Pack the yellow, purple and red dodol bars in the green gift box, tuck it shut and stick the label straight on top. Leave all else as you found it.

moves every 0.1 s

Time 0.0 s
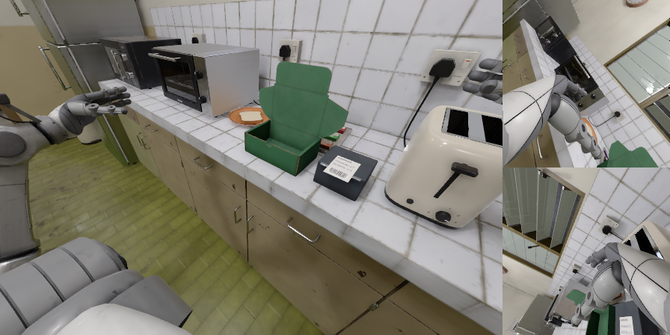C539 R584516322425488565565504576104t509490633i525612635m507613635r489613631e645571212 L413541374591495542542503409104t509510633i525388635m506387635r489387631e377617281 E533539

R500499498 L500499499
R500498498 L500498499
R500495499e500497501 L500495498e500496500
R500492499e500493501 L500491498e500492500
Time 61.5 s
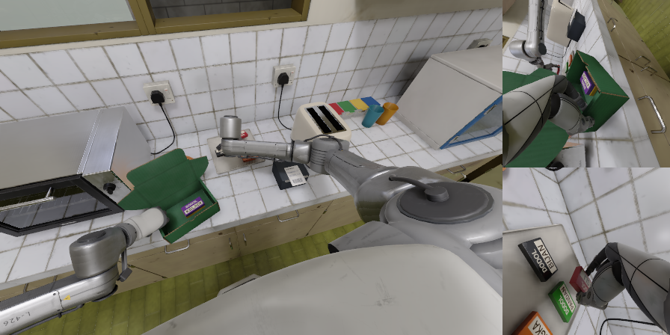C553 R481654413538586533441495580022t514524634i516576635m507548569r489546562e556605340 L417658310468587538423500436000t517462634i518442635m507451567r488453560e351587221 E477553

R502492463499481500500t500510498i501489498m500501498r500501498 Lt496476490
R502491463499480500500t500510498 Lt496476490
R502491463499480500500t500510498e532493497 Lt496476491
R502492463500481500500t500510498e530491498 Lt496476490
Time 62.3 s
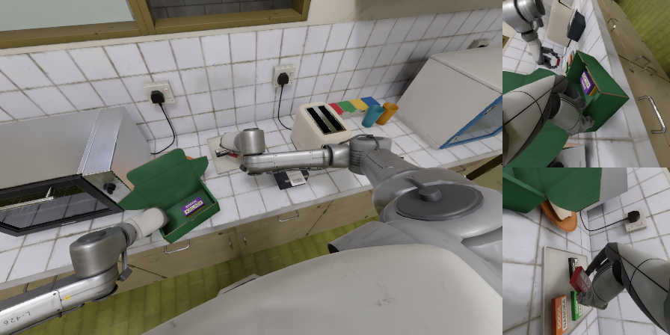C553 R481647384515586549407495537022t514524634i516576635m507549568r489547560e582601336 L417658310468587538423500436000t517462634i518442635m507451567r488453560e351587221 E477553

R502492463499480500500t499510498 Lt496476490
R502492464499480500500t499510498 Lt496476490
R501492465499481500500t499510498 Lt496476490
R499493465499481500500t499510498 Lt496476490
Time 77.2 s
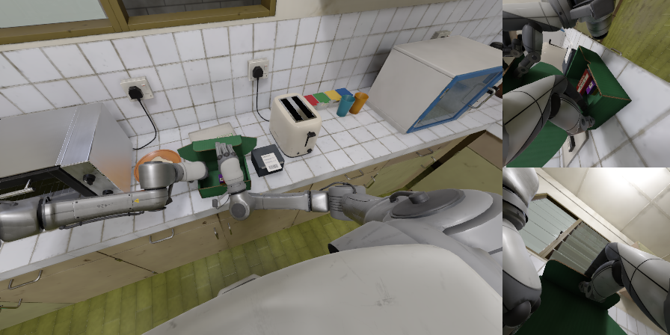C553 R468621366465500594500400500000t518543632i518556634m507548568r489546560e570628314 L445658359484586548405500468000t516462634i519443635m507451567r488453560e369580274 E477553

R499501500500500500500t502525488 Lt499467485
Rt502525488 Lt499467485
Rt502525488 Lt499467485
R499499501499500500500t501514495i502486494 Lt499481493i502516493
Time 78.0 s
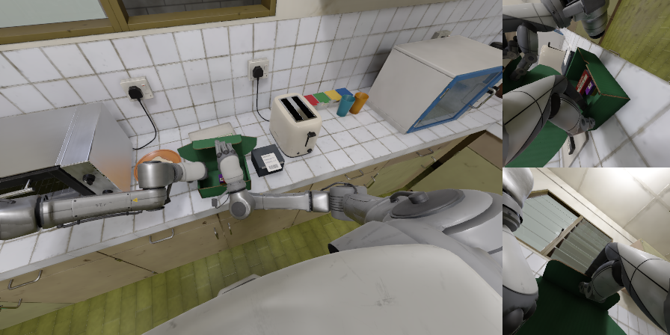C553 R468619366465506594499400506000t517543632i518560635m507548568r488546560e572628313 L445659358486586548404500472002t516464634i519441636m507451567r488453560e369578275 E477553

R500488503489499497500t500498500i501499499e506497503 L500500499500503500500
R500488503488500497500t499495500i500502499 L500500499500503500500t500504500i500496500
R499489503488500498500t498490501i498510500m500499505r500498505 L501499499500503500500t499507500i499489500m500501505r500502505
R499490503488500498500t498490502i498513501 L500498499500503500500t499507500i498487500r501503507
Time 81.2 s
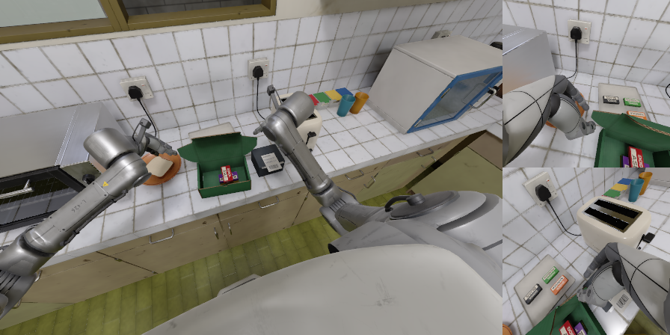C553 R506621386431570516558541570015t515529634i516573635m507547580r489543571e567633306 L426622363553578533571481432014t515470634i517428635m507453580r489456571e373606256 E477553

L500497513493477485500e519507520
L501498511494481488500
L500498508496486492500
L501498504498492495500
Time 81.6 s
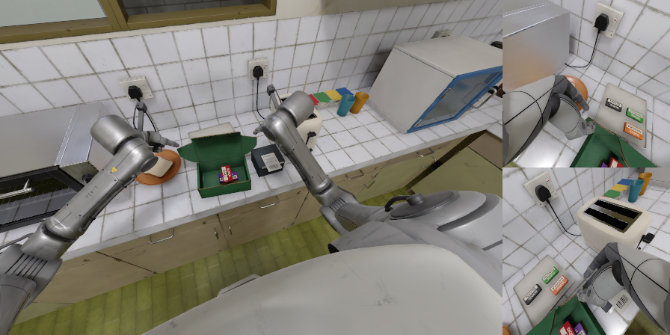C553 R506621386431571516558541571015t515529634i516573635m507547580r489543571e567633306 L426621368556572541581463454014t515470634i517428635m507453580r489456571e380608263 E477553

hold
hold
L500499499500500500500
hold
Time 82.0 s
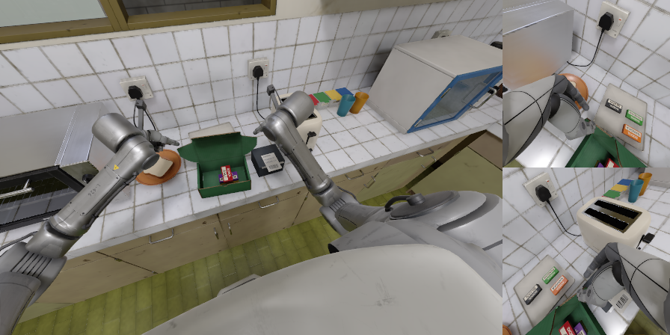C553 R506621386431571516558541571015t515529634i516573635m507547580r489543571e567633306 L426621369557571543582460459014t515470634i517428635m507453580r489456571e381609263 E477553

R499500499t500502500i500497500 L501500499t500499500i499502500
R498502499t500505499i500495499 L503502499t500496499i500504499m500500499
R495505498t500501500i500499500 L506506500t500501500i499500500m499500500
R491510496t500502500i500498500 L509510501t500499500i501502500
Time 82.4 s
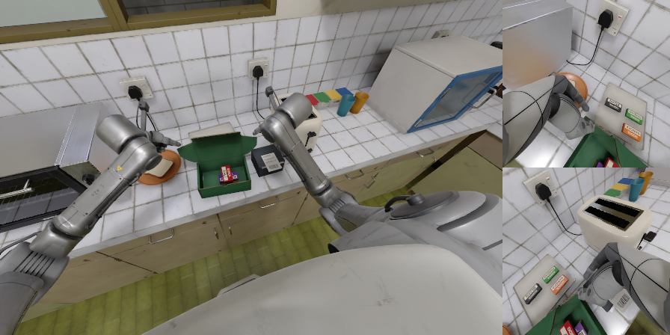C553 R505622386431571516558541571011t515532634i516570635m507547580r489543571e566634306 L428623369557571542582459459012t515469633i516429635m507453580r489456571e381609264 E477553

R488513496t500507498i501493498m500500498r500501498 L512513502t500493499i501508499m500500498r500500498
R487514496t499500500i500499500m499500500r500501500 L513514502t500501500i500499500m501500500r500500501
R488513496i500503501r500500501 L511512502t500502501i499497501m500500501r500500501
R492509496t499495501m500500501 L508509501r500500501
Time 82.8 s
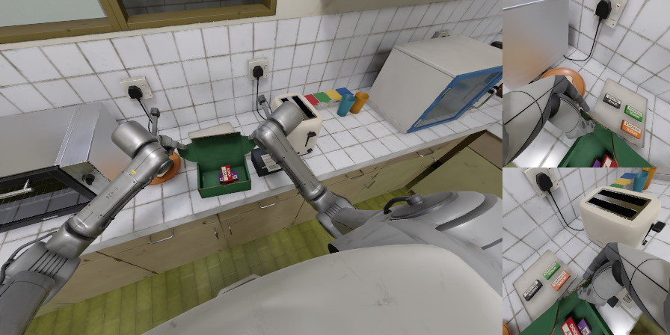C553 R500628384431571516558541571010t516532634i517570635m506547580r489544571e564636303 L432628371557571542582459459011t515469634i517430636m507453580r489456572e385612264 E477553

R495505497 L505505500
hold
hold
Rt500501501i499498500 L500499498t500498500i500503500
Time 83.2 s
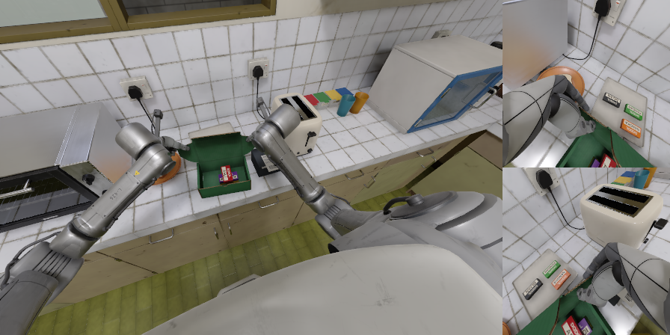C553 R499629384431571516558541571012t515530634i517571636m507547580r489543572e563636302 L433629371557571543582459459012t515469634i516429636m507453580r489456572e386613264 E477553

Rt501504501i500495500 Lt501495500i501507500
Rt501505500i500494500 Lt501495500
Rt501506500i501494500 Lt501495500i501507500
Rt501506500i501494500 L500499499500501500500t501496500i501507500
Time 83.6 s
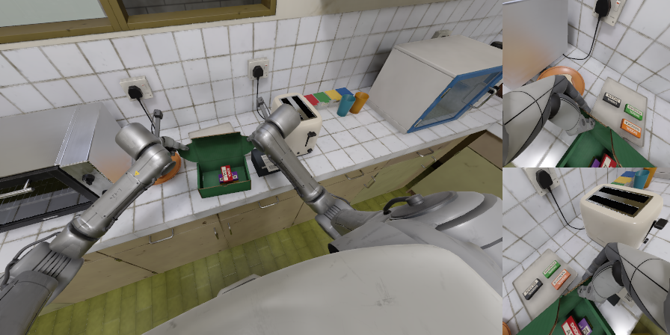C553 R499629384431571516558541571004t516536635i517565636m507547580r489543572e563636302 L433629371557571542582459459003t516464635i517437636m506453580r489456572e386613264 E477553

Ri500497500 Lt500496499i500506498
Rt501510496i502489496m500500499r500500499 Lt501485494i502516493m500500497r500500498
Rt502520492i504479491m500500497r500500497 Lt503474489i504524488r500500497
R500499499500501500500t503529486i506471485m500500496 Lt503471487i505526487m500500496r500500497
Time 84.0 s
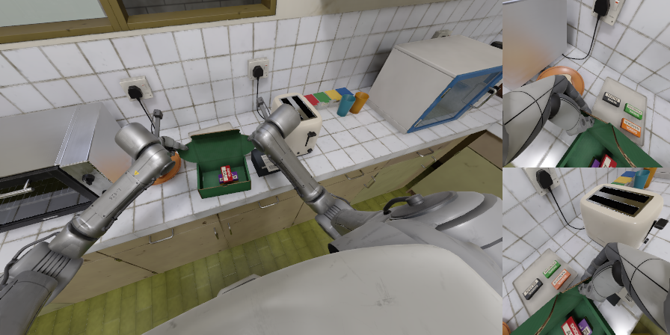C553 R499629384431571516558541571000t517541633i520559634m507547578r489544570e563636302 L433629371557571542581459458000t517460633i519443634m506453578r489456569e386613264 E477553

R500499497500502500500t503527488i504474487r500500497 L500499497500498500500t503472488m500500497r500500497
R501499495500504500500t502526488m500500497r500500497e499499499 L501499495500496500500t502473488m500500497r500500497
R502499492500506500500t503526488m500500497r500500497 L502499492500494500500t502473488m500500497r500500497
R502498490501509500500t503526488m500500497r500500497 L503499490500491500500t502473488i504525487m500500497r500500497
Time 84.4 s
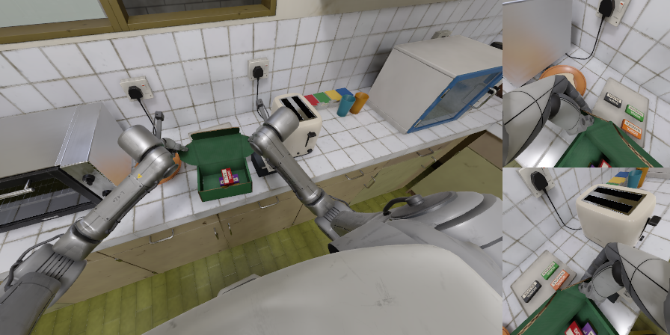C553 R499630382432570520562541567000t517541633i518557634m507547574r489544566e563637300 L434630369554571545584460463000t517459633i519443634m506453574r489456565e387615264 E477553

R500499488501510500500t503526488m500500497r500501497 L503499489501490500500t502473488m500500497r500499497e507507498
R500499488501510501500t503526488m500500497r500501497 L504499489502490499500t502472488m500500497r500499497e507508498
R499500489502509502500t503526488m500500497r500501497 L505500490503491499500t503473488m500500497r500499497
R498500490504508502500t503526488m500500497 L506500491504492500500t503473488i504526487m500500497r500499498
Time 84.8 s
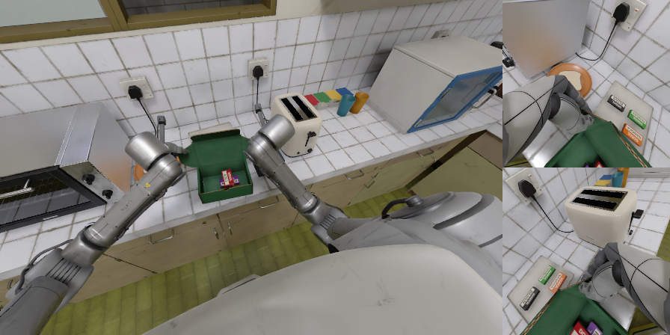C553 R499629379434569531570540559000t517542633i518558634m507547570r489545562e559639296 L435629366548569555588460473000t517458633i519443634m507452570r489455561e390618262 E477553

R497500490505506501500t503526488m500501497r500501498 L507500492505494501500t502473488m500499497
R496500489506504500500t503525488 L508500492506496502500t502474488r500498499
R494500489508502499500t502525489r500501499 L510500492507498504500t503474488
R493500490510500498500t502525489 L511500493508500506500t503474488
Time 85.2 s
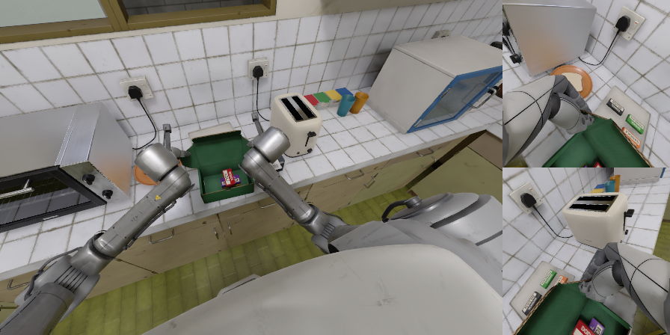C553 R498629376437566542573533559000t517543632i518557634m507548568r489546560e559642290 L437629363542565563591466474000t517457633i518443635m507451568r489453560e393622259 E477553

R492500490511497497500t502525489i505475488 L512500494509503508500t502475488
R490500490512495496500t502524489 L513501495510505509500t502475489i505527486e498502494
R489500491513494495500t502524489i505475487e515499493 L514501497509506510500t502476489e497500495
R489500492513493494500t502524489 L514500497509507511500t502476489e497499497
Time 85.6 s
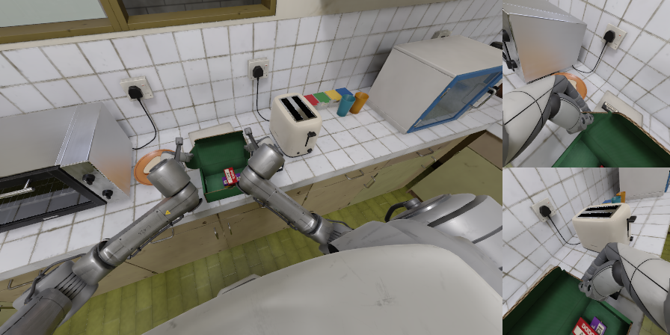C553 R495630373439562549572517568000t517543633i518557634m507548568r489546560e564643286 L441630362537562569592483466000t518456632i518443635m507451568r489453560e393623256 E477553

R489500493512492494500t502524488 L514500499508508511500t502477489
R488500494511491494500t502525488 L514501500508508510500t501477489
R489500495508493496500t502524488 L512500500506506507500t501477489
R491500496506494497500t502524489 L510500500504505504500t501476489
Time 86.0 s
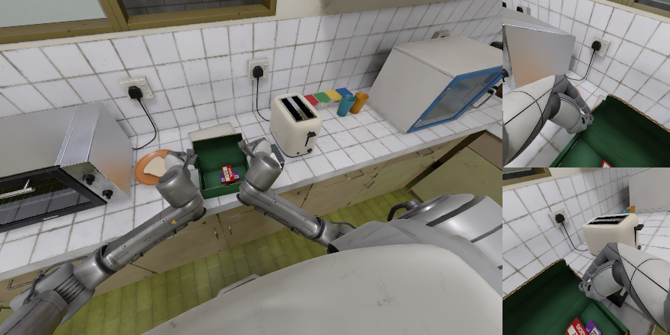C553 R492630371441561553567502574000t518544633i518559634m507548568r489546560e569642284 L444630361534561572591498458000t518457633i518442635m507451568r489453560e391623255 E477553

Rt502524489 L508499500502504502500t501476489
Rt502523489 Lt501476489
R494499498t501523489 Lt501477489
Rt501522489 Lt501477489
Rt501520491i505474488 Lt501479490i505526487
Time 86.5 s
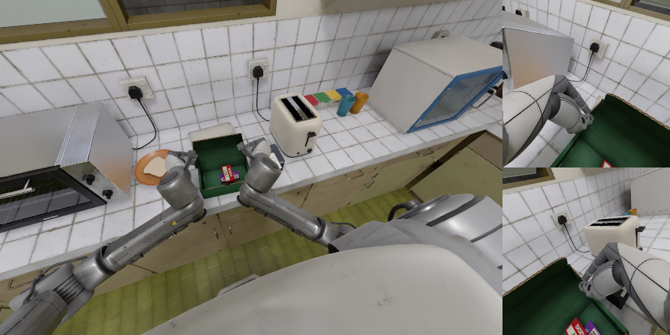C553 R492630371441561553567500575000t518544633i517560635m507548568r489546560e569642284 L444630361533561572591500458000t518457633i518442635m507451568r489453560e391623255 E477553

R494500497t500515493i504478491r500501500 L508501500t500484493i504521490
R494501496500496501500t499512495i503482493 L509501499500502500500t499487495i503518492
R495503494500494501500t499510496i503484494 L510502497500500500500t499489496i503517494
R496504493500494501500t499509497i503485495 L511502495501499499500t499491497i503515495
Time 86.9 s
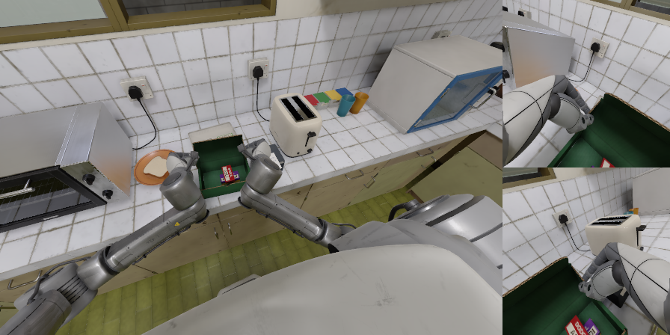C553 R492631370439561552565500576000t517543633i517561635m507548568r489547560e571642283 L446630360532561573591501460000t517457633i517440635m507451568r489453560e393624255 E477553

R496505491500494501500t499508497i503485495 L512504494501499499500t499492497i503515495
R497506489500495500500t499508497i503486495 L511505492t498493497i502515494e505503499
R498508488t499507497 L509506491500501500500t498493497i502514495e502502497
R498510488t499507497i502485495 L508508490t498493497e501503495
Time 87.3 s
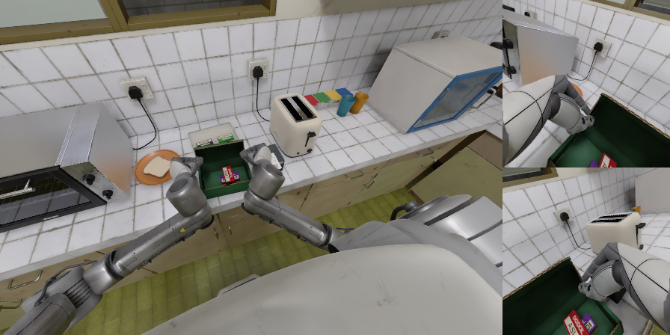C553 R492633367438561550563499578000t517542634i518563636m507548568r489547560e573642280 L447632358530560574592501462000t517459634i517439635m507451568r489453560e395626254 E477553

R499511489500497501500t499507497i502486495 L507510490t498492497
R500513489t499508497 L506511490t498491497
R501515490t499509497e511499491 L505513490t498491497i502513496
R501516490t499510497 L504514490t498490497
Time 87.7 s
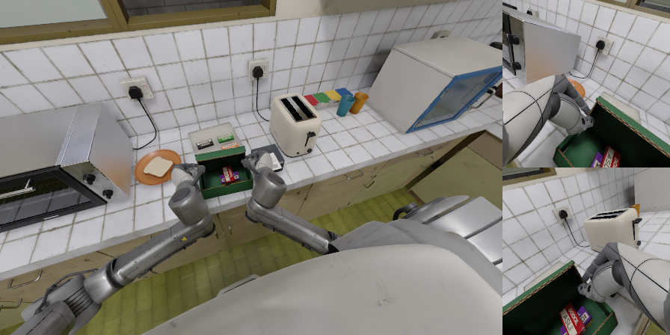C553 R493638363437560550562499579000t517539634i518561635m507548568r489547560e577642275 L449636353530560574592501462000t517461634i517440635m507451568r489453560e395628250 E477553

R502518491t499510497 L504516491t498490497i502512496
R502518492t500510497 L503516492t498489496i502511496
R502515494t499511497i501489497 L503514493t499488496e498502493
R501511496t499511497 L502510495t499488496i502510496
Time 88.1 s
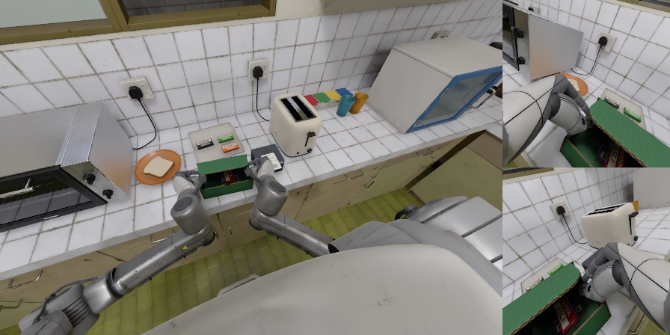C553 R494643360437560550561500579000t516538634i518559635m507548568r489547560e580642270 L449642350531560574592501461000t517462634i518441635m507451568r489453560e395630246 E477553

Rt500512496 Lt499488496
R499504499t500512496i502491497 L502503500t498488496
Rt500512496 Lt498488496
Rt500511497 Lt498489496
Rt500509497i501493497 Lt498488496
R499500501t500503499i500497499 Lt498489496
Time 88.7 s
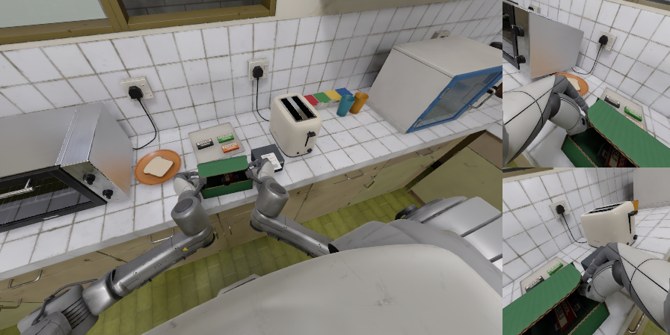C553 R495644360437560549561500579000t516538634i518559635m507548568r489547560e580642269 L449643349531560574592501461000t517462634i518441635m507451568r489453560e395630245 E477553

R500499503t500500499i499500500 L502500500t498488496
Rt500499500i500501500 Lt498488496i501509497
R500500501i500501500 Lt498489497
Ri500502500 Lt498489497
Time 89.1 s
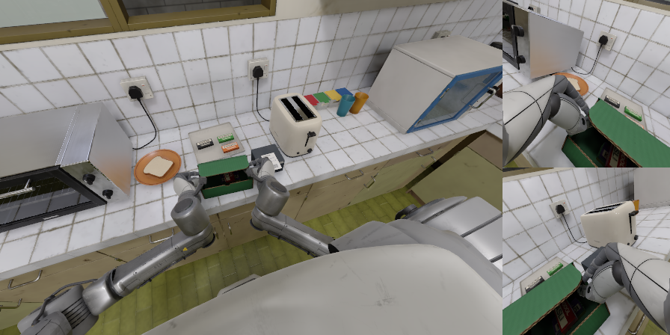C553 R495644360437560549561500579002t516536634i518560635m507548568r489547560e581642270 L449642349531560574592501461000t517461634i518441635m507451568r489453560e395630245 E477553

Rt500498500i500503500 Lt498489497
R501499498t500496500i500505500 Lt498489496
R502497496t500497500 Lt498489496
R507493494t500499500e507497500 Lt498489496
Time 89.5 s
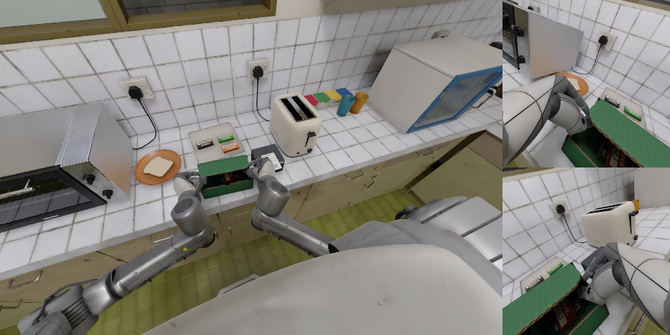C553 R495644360436560549561500579007t516533634i518564635m507548568r489547560e581642269 L449642349531560574592501461000t517461634i518441635m507451568r489453560e395630245 E477553

R512489494t500501500e512495501 Lt498490497i502510497
R517485497499498499500 Lt498490497
R520480501498496497500t500499500i499502500m500500502r500498503 Lt498490497
R515476507496492495500t499495500i499506501m500499508r500499505 Lt498490496
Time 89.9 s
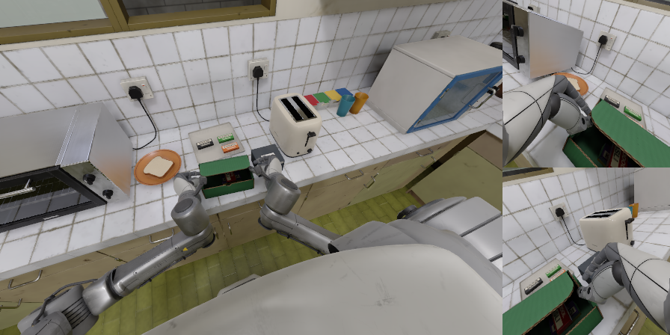C553 R501638358436562546558500581007t516533634i517566635m507548568r489546561e588639271 L450642349531560574592501461000t517461634i518441635m507451568r489453560e395630245 E477553

R509473511494489493500t499492500i499509501m500500506r500499506e518483542 Lt498490496
R503472514493487492500t498490500i499511500m500500503r500499506e515479552 Lt498490496
R500471514493486491500t498490500i499511500m500498504r500499505e513476556 Lt498489497
R497472512492485491500t499491500i500509500m500498504r500498504e509474555 Lt498489497
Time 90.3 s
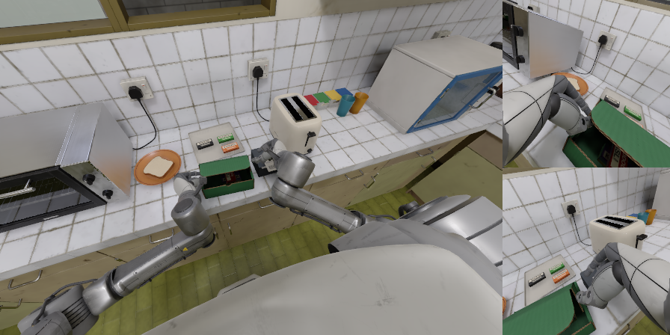C553 R503628363437572529544503590024t514523635i516579636m507547575r489545569e594631290 L450642349531560574592501461000t517461634i518442635m507451568r489453560e395630245 E477553

R495474510492485491500m499500505r500499502e505472552 Lt498489497
R491480506492486491500e500474546 Lt498489496
R486488501492486491500e495477541 Lt498489496
R481493498492485491500 Lt498489496
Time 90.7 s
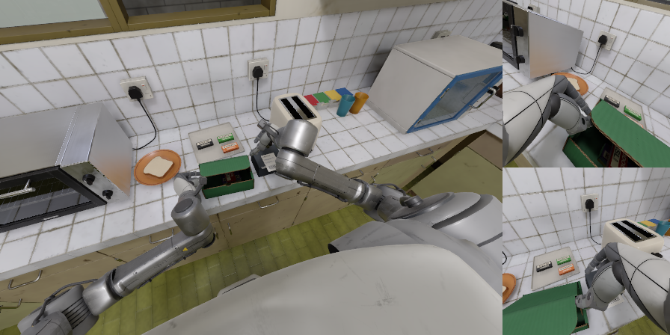C553 R500620365443582507525509596032t513517634i516584636m506547580r489543571e595621308 L450643349531560574592501461000t517461634i518442635m507451568r489453560e395630245 E477553

R479497496493485491500 Lt498489496
R478498495493485491500 Lt498489497
R477498494492486491500 Lt498489497
R476498494492486491500 Lt498489497
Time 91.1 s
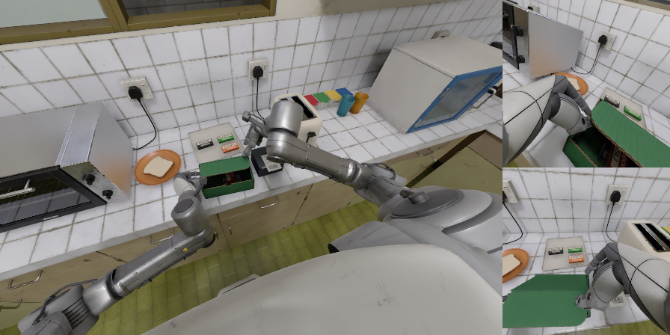C553 R492620363455588487506518598032t513517634i516584636m506547580r489543571e588614322 L450643349531560574592501461000t517461634i518442635m507451568r489453560e395630245 E477553

R477499494492485492500 Lt498489496
R478500494492485492500 Lt498489496
R479500494493486492500 Lt498489496
R480503495494488493500 Lt498489496
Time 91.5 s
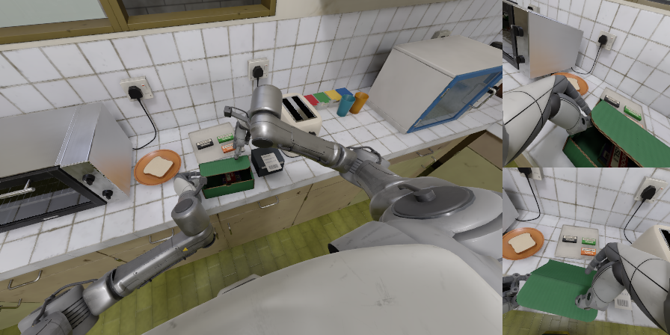C553 R483620360470590469489529595032t513517634i516584636m506547580r489543571e578608332 L450643349531560574592501461000t517461634i518442635m507451568r489453560e395630244 E477553

R482508495495490494500 Lt498489496
R486511495496492495500 Lt498489497
R489512496497494496500 Lt498489497
R492510497498496497500 Lt498489496i501508497
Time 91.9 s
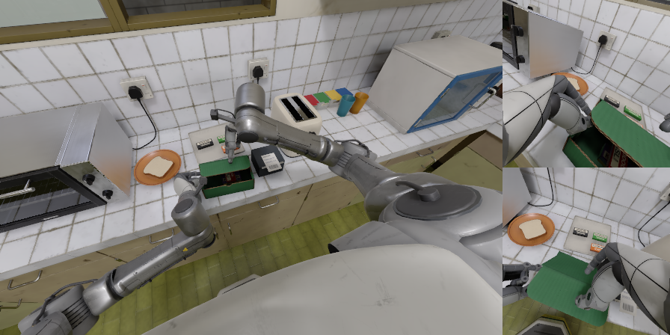C553 R477625358482590460480536591032t513517634i516584636m506547580r489543571e571607336 L450642349531560574592501461000t517461634i518442635m507451568r489453560e395630244 E477553

R494506498499497498500 Lt498489496
R497503498 Lt498489496
Lt498489496
Lt498489496
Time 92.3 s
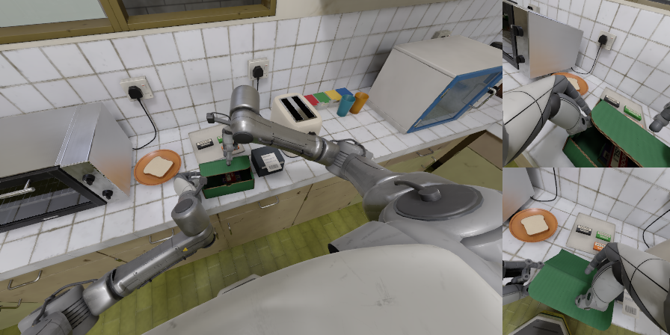C553 R476627357484590459478538590032t513517634i516584636m506547580r489543571e570607336 L450643349531560574592501461000t517461634i518442635m507451568r489453560e395630244 E477553

Lt498489496
Lt499491497i501507497
L499500500t499497499i500503499
L497499501t500501500i500499500
hold
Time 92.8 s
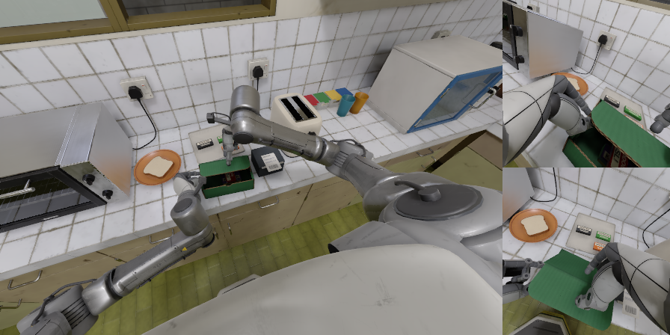C553 R476627357484590459478537590032t513517634i516584636m506547580r489543571e570607336 L449642349531560574592500461000t516463634i518441635m507451568r489453560e395630244 E477553

L498499500i500498500
Lt500500499
Lt500502499i500497500
L500498497t499503500i499496501
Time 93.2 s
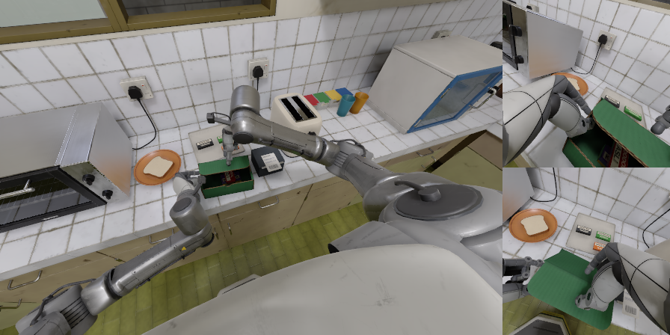C553 R476627357484590459478538590032t513517634i516584636m506547580r489543571e570607336 L449642349531560573592500460003t516464633i518439635m507451568r489453560e394630244 E477553

L500496495i499497500
L497493491i500497500m500500502r500501502
L493490488t500500501i499497500m500501505r500503506
L486488491499502499500t500499500m500501504r500503507e482491494
